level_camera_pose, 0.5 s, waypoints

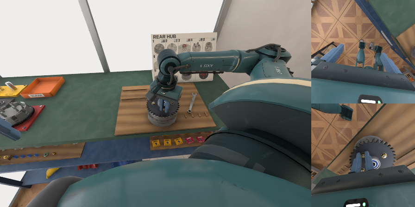R 37 374 325, 0 100 0, -90 0 43, 12. L -353 226 86, 0 100 0, 79 0 62, 110. Base. Head -38 47. Camera 487, 0 73 69, 100 0 0
R509594331500600500410500543012 L412557272500600500579500562110 B500500500 E500500

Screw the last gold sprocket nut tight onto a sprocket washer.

R509594331500600500410500543027 E501500
